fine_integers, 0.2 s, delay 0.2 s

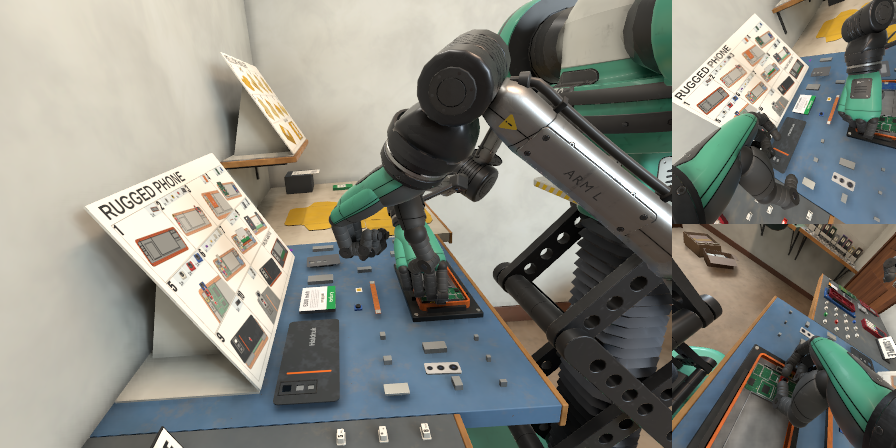R 305 36 16, -14 0 -99, -1 100 0, 1, tips 18 34 106, 18 57 108, 7 44 69, -10 41 61, -21 40 55. L 404 198 167, -11 -11 -99, -75 66 1, 36, tips 15 -12 112, 15 -82 113, 6 -44 74, -10 -40 66, -22 -39 59. Base. Camera 450 574 349, 3 -95 -32, -100 0 -8
30549,3559,1631,98,-30012,-21,124,1754,3382,10646,1845,5655,10812,667,4356,6875,-975,4077,6117,-2129,3994,5539,40406,19822,16733,12279,-27261,859,3583,1507,-1187,11199,1488,-8184,11260,634,-4355,7393,-1010,-4032,6598,-2171,-3883,5913,0,0,0

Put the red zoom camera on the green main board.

30559,3573,1649,94,-30015,-27,283,1754,3234,10644,1844,5815,10818,660,4355,6911,-985,4096,6128,-2101,3941,5578,40419,19828,16727,12279,-27260,859,3578,1463,-1207,11170,1485,-8189,11255,635,-4356,7403,-1042,-4039,6554,-2147,-3886,5922,19,19,2
